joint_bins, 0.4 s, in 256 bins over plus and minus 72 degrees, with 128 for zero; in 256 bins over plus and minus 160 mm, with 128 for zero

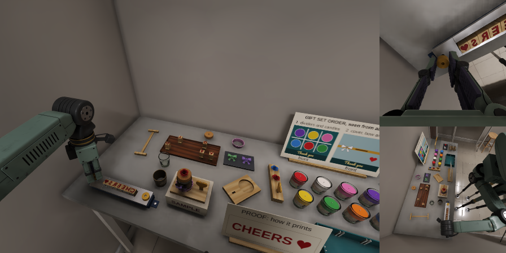R joints -113 103 86 102 83 98 43, 436 455 69, -14 8 -99, -54 -84 0, 23. Torso joints 618. Base. Camera 237 28 540, 74 26 -62, 33 -94 0

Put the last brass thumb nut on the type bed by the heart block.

128 126 130 129 130 126 127 37 128 128 128 128
